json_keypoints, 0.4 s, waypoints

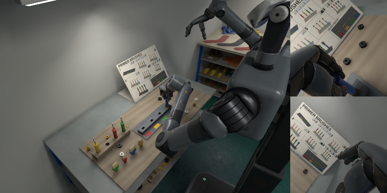R 465 -393 426, 0 0 -100, 100 0 0, 96, tips 17 -13 122, 29 106 123, 6 107 125, -18 107 121. L 492 -96 115, 2 -1 -100, -88 48 -2, 12, tips 17 -32 123, 25 -60 125, 6 -61 125, -14 -43 57. Camera 38 711 875, 48 -61 -63, -81 -58 -6
{"right": {"points": [465.0, -393.1, 546.4, 407.0, -393.0, 426.4, 523.0, -393.0, 426.4], "thumb": [16.8, -12.7, 121.9], "index": [29.1, 106.0, 123.5], "middle": [5.6, 107.0, 124.6], "ring": [-18.0, 106.8, 121.1]}, "left": {"points": [489.4, -94.5, 234.7, 477.6, -88.4, 114.4, 505.6, -103.6, 115.1], "thumb": [16.5, -32.0, 123.2], "index": [24.7, -60.2, 124.5], "middle": [5.6, -60.6, 124.8], "ring": [-13.6, -42.9, 56.7]}}

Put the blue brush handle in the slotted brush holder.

{"right": {"points": [464.6, -393.3, 546.5, 406.5, -393.4, 426.5, 522.5, -393.1, 426.5]}, "left": {"points": [490.0, -94.5, 222.0, 477.7, -88.1, 101.6, 506.6, -103.8, 102.3], "thumb": [16.6, -30.8, 123.2], "index": [24.7, -61.2, 124.4], "middle": [5.6, -61.7, 124.7], "ring": [-13.5, -43.0, 56.7]}}
